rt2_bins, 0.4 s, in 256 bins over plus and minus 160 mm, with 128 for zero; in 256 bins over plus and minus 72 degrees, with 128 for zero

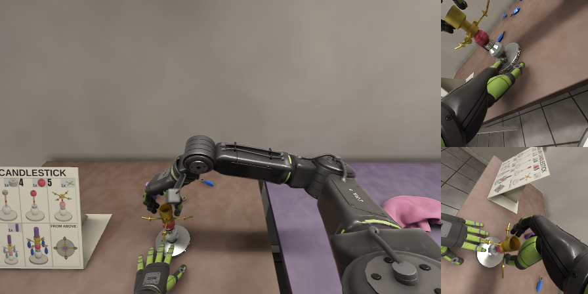R 477 -148 159, 0 -1 -100, 77 63 0, 48, tips 15 15 124, 24 78 125, 7 79 125, -10 41 59, -22 41 54. L 375 -67 -11, 10 4 -99, -87 48 -7, 49, tips 69 -88 87, 35 -147 92, 6 -157 97, -23 -148 93, -49 -123 83. Base. Camera 93 -53 623, 66 -48 -58, -59 -81 0

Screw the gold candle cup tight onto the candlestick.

0 129 127 128 127 128 201 135 128 128 128 128 128 128 128 128 128 128 129 131 127 129 128 128 128 128 128 128 128 163 128 128 128 128 128 128 128 128 128 128 128 128 128 128 128 128 128 128
